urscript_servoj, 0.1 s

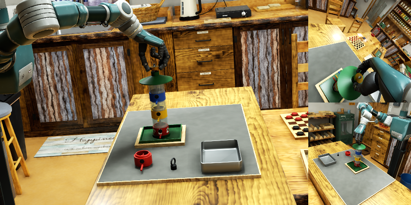R joints 120 34 -112 102 -94 54 -131, 580 -18 274, -1 0 -100, 92 39 0, 29, tips 15 25 125, 23 70 125, 6 68 125, -10 42 56, -22 42 51. Torso joints 730. Base. Camera 789 -1611 644, -13 95 -30, 99 11 -10
servoj([2.0901, 0.5912, -1.9493, 1.7730, -1.6390, 0.9496, -2.2883])
rq_move(178)
set_thumb([0.015, 0.025, 0.125])
set_index([0.023, 0.070, 0.125])
set_middle([0.006, 0.068, 0.125])
set_ring([-0.010, 0.042, 0.056])
set_little([-0.022, 0.042, 0.051])
set_torso([0.730])
set_base([0.000, 0.000, 0.0000])

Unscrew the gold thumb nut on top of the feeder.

servoj([2.1651, 0.4570, -2.0273, 1.7777, -1.7344, 1.1548, -1.7258])
rq_move(169)
set_thumb([0.015, 0.023, 0.124])
set_index([0.023, 0.071, 0.125])
set_middle([0.006, 0.070, 0.124])
set_ring([-0.011, 0.042, 0.056])
set_little([-0.021, 0.041, 0.052])
set_base([0.000, 0.000, -0.0004])
